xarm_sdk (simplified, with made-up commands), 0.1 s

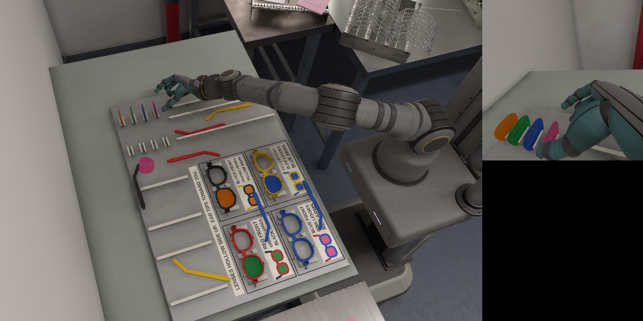R 592 -385 73, 82 6 -57, 1 -100 -10, 40, tips 13 4 105, 13 75 105, 5 36 62. Base. Camera 755 419 1088, -25 -46 -85, -93 35 9
arm.set_servo_cartesian([591.9, -385.2, 73.3, -170.1, -54.9, -7.5])
arm.set_gripper_position(417)
arm.move_thumb(12.6, 3.6, 104.7)
arm.move_index(12.6, 75.0, 105.3)
arm.move_middle(5.4, 36.5, 61.9)
base.move(0.0, 0.0, 0.0)

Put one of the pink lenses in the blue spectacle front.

arm.set_servo_cartesian([595.8, -384.0, 63.9, -169.8, -54.5, -7.8])
arm.set_gripper_position(420)
arm.move_thumb(12.6, 3.1, 104.6)
arm.move_index(12.6, 75.1, 105.3)
arm.move_middle(5.4, 36.5, 62.1)
base.move(0.1, -0.1, 0.0)
